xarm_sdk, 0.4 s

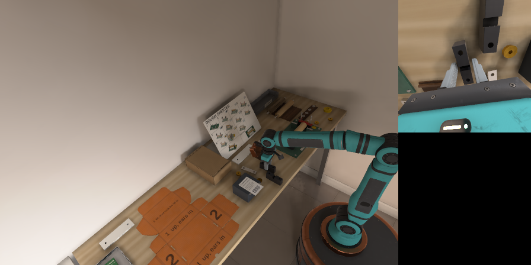R 559 -43 38, 0 0 -100, 21 98 0, 35. Base. Camera 349 1047 1269, 39 -66 -64, -90 -41 -13
arm.set_servo_cartesian([558.7, -42.8, 37.6, 179.9, 0.1, 168.0])
arm.set_gripper_position(269)
base.move(0.0, 0.0, 0.0)

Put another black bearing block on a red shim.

arm.set_servo_cartesian([558.3, -43.5, 48.4, 179.9, 0.1, 168.0])
arm.set_gripper_position(121)
